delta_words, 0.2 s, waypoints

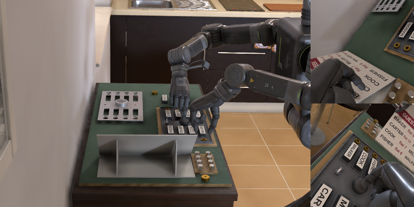R 125 754 1816, -1 100 -4, 4 -4 -100, 35, tips 15 12 125, 15 82 124, 6 44 74, -10 40 66, -21 39 59. L 165 659 1466, 0 100 0, 92 0 -39, 17, tips 15 -25 124, 15 -69 125, 7 -43 74, -10 -40 66, -21 -39 59. Base. Camera 804, 1 37 93, 100 -3 0

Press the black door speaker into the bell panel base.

R right 1 up 10 away 1 tipaway 2 cw 1 close 1t500499500i501497501m500500500r500500500l500500500 L right 9 down 13 away 20 cw 5 open 7t500505501i499495500m500500500r500500500l501500499 B500500500
